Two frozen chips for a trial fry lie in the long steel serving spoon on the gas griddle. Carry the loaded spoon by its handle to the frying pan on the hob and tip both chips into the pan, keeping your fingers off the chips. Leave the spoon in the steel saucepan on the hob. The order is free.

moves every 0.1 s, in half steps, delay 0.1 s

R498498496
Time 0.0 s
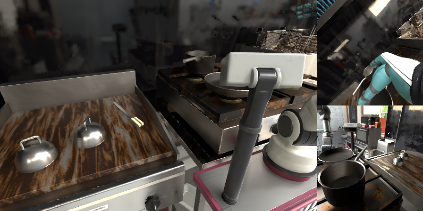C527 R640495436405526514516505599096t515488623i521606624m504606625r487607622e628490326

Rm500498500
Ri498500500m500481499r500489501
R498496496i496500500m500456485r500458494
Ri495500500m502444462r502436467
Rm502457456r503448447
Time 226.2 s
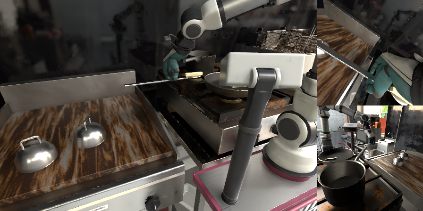C527 R516558422499600490462509592005t518532607i518560609m506545563r490543556e617479368

R572490544500502500500
R574490543500502500500
R572492542502504499500
R570492542
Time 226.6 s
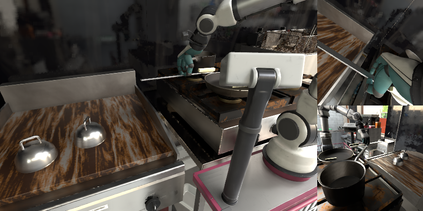C527 R531556432499600490463509593005t518532607i518560609m506545563r490543556e621480357

R569492541
R563492537500502500500
R554492532
R546494526
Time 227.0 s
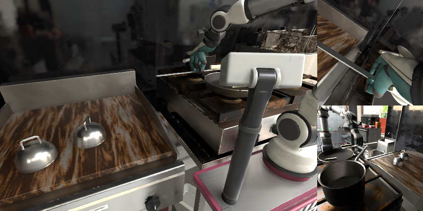C527 R545555440498600490465508593005t518532607i518560609m506545563r490543556e624480354

R538494519
R530494514502502499500
R519494509
R511496506
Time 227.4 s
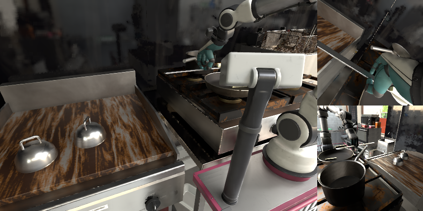C527 R552555444498600491466508594005t518532607i518560609m506545563r490543556e626481352

R505498502t501509496i502489493
hold
hold
hold
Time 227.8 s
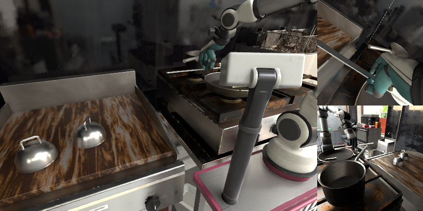C527 R554555446498600491466508594005t518532607i518560608m506545563r490543556e626481352

hold
hold
R498496496
hold
R498498496
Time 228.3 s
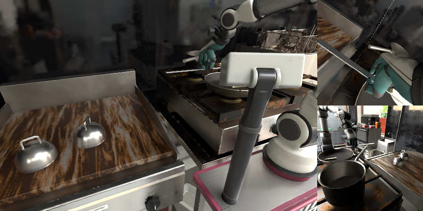C527 R554555445498600491466508594006t518532607i518560608m506545563r490543556e626481352

R498498496
hold
R499496498498500501500
R499500498497500503500
R502504499498500505500
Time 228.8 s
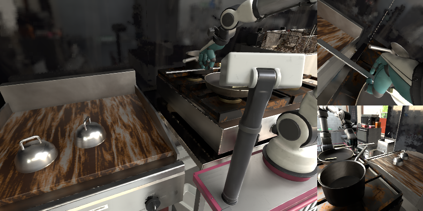C527 R554555445498600490466509594006t518532607i518560608m506545563r490543556e626480353

R502510499496498510500
R503514501492498516500
R503516503489498520500
R506516504490498522500
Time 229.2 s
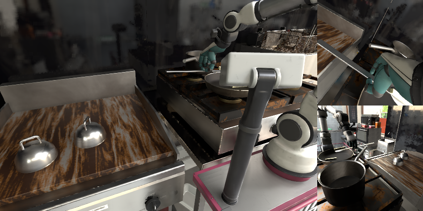C527 R554558446489598486464510593006t518532607i518560608m506545563r490543556e627480354

R505510502490498524500
R507502501489498526500
R507496501488500524500
R507492501490500524500
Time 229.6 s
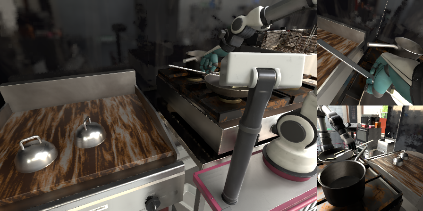C527 R554560447470593477461510591006t518532607i518560608m506545563r490543556e632480358

R504490498491498521500
R503488497492498518500
R501488497491498515500
R498486496492500512500
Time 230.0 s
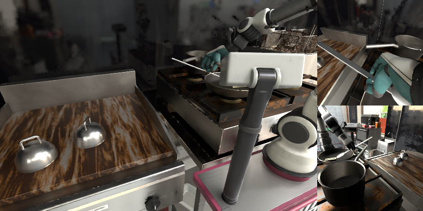C527 R555558446459587472459510591006t518532607i518560608m506545563r490543556e635480359

R494482496494500511500
R494478496496498510500t499510494i502490494
R492470497497498508500
R489462494498500505500
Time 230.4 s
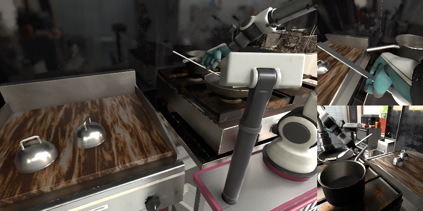C527 R554555446453582468457511590006t518532607i518560608m506545563r490543556e636480360

R487456495497500503500
R487452499499500503500
R486446514500500504500
R488442529500500504500
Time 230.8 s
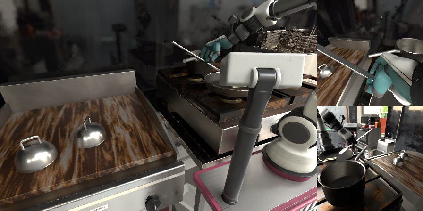C527 R551545446451580467457511590005t517532607i518560608m506545563r490543556e637480359

R489440546500500506500
R490436558501498508500
R491436567499498509500
R489440572499500509500
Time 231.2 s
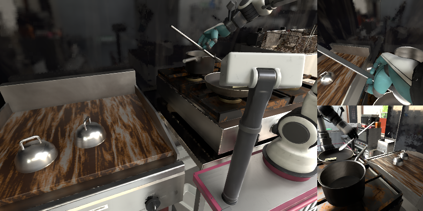C527 R548531459447577466455508589005t517532607i518560608m506545563r490543556e631479367

R489454578501500508500
R488466585501500508500
R487478594502500506500
R488488596502502506500
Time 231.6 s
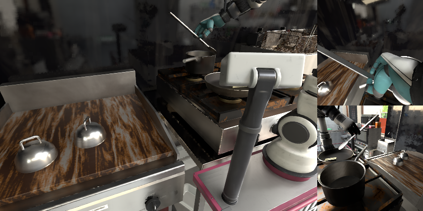C527 R547524475443575466455506589005t517532607i518560608m506545563r490543556e625478378

R488494600502502506500
R488496600504502505500
R488496600504502505500
R489496602502502506500
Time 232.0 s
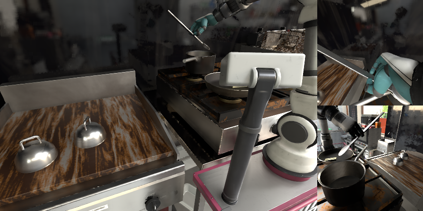C527 R544523497441574468456503590005t517532607i518560608m506545563r490543556e615480395

R488496590502502506500
R491496577
R494494552503500503500
R495496535
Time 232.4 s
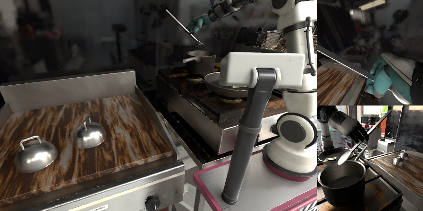C527 R543523516439573469456501590005t517532607i518560608m506545563r490543556e608486413

R496496512
hold
hold
R501504497
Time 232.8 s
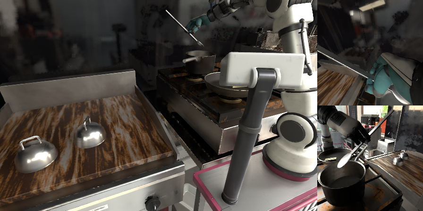C527 R542523520438573470456500590005t517532607i518560608m506545563r490543556e607488417

R506514498498500501500
R514530498
R519544499496500500500
R523558499495500498500
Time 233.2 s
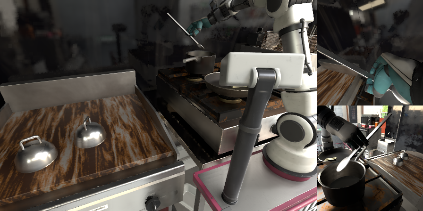C527 R544528520438572469456501590005t517532607i518560608m506545563r490543556e607488418

R524564501495500498500
R522566502496500500500
R516566502
R513560501
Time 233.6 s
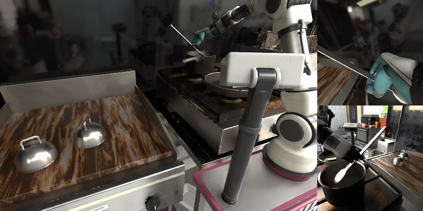C527 R549544520438571466456504590005t517532607i518560608m506545563r490543556e608490421

R513556501
R512546502
R512536504
R510524502
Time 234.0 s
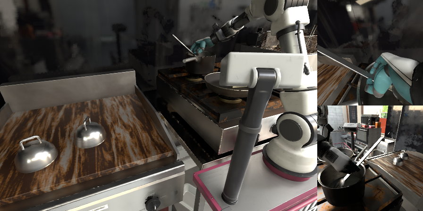C527 R552554521438571466456504590005t517532607i518560608m506545563r490543556e609491423

R506512500
R502504499
hold
hold
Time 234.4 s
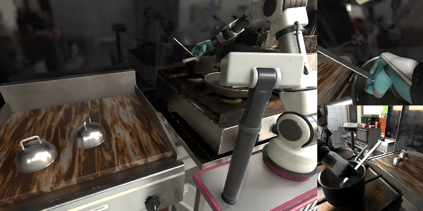C527 R553557522438571466456504590005t517532607i518560608m506545563r490543556e609492425

R500496496
hold
R498500496
R499504498
R499506498
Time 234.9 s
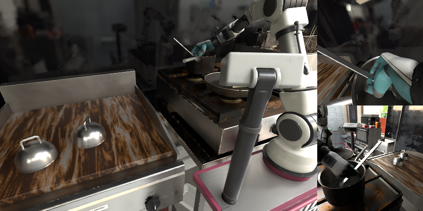C527 R553557522438571466456504590005t517532607i518560608m506545563r490543556e609492425

R501506497
R499508498
R498496496
hold
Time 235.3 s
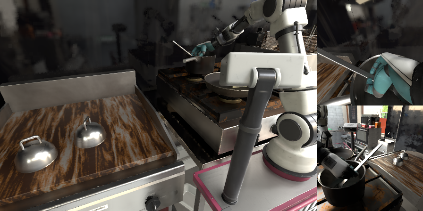C527 R554559522438571466456504590005t517532607i518560607m506545563r490543556e609492426

hold
hold
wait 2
Rt501507497i502493497
Rt500502499i500498499
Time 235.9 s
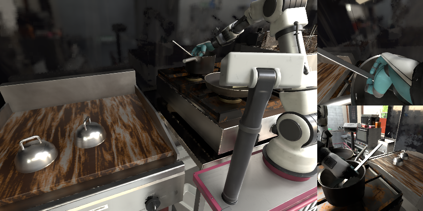C527 R553558522438571466456504590005t517532607i518560608m506545563r490543556e609492425

Rt500499500i500501500
Rt500496501i499504500
Rt500494501i499506500m500500501
Rt500494500i499507500m500499505r500498505
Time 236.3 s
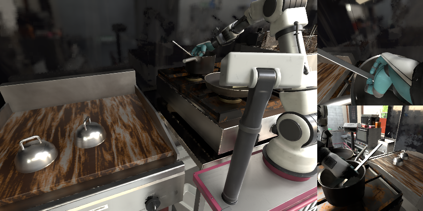C527 R553558522438571466456504590007t517531607i518561608m506545563r490543556e609492425

Rt500497499m500498507r500499505
Ri500502500m500499507r500499505
R499494498m500500506r500499506
R501486497
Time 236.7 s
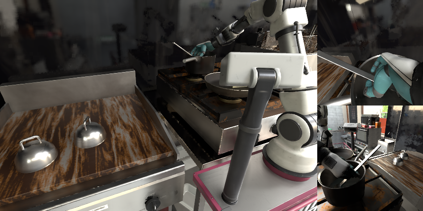C527 R553558522438571466456504590015t517525607i517568608m506543570r490541561e609492425

R504474498
R506456500504504498500m500500501
R508438499511508495500m500500501r500500501
R510418494518512492500
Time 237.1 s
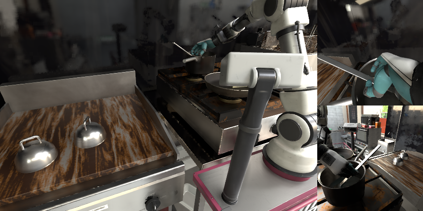C527 R555552522438572469458503590015t517525607i517568608m506543573r490540565e610490421

R512408486524516490500
R514402470528518488500
R515406457530518488500
R514416446530520488500
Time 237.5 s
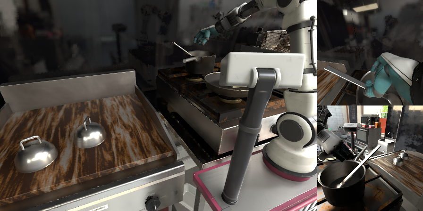C527 R557536521441580486466491594015t517525607i517568608m506543574r490540566e612484409

R512432441529520486500
R510446442529518486500
R507460449525516487500
R504474464520514492500
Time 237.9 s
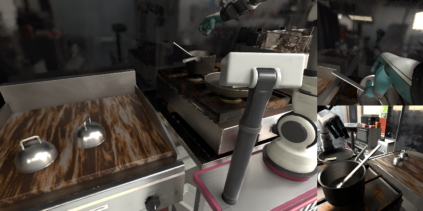C527 R561521509450585514479472594015t517525607i517568608m506543574r490540566e622478384

R503484477515510494500
R502492488
hold
hold
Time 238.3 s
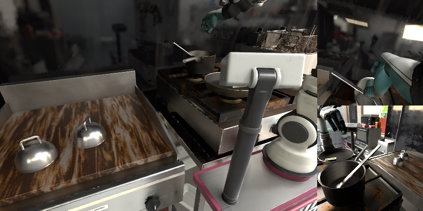C527 R562518506454585524484465592015t517525607i517568608m506543574r490540566e624478379

hold
hold
hold
hold
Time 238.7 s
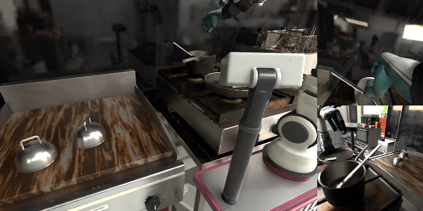C527 R562518506454586524483465592015t517525607i517568608m506543574r490540566e624478379

hold
hold
hold
hold
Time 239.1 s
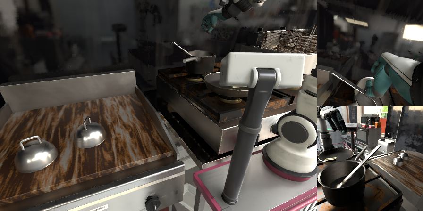C527 R562518506454586524483465592015t517525607i517568608m506543574r490540566e624478379

done
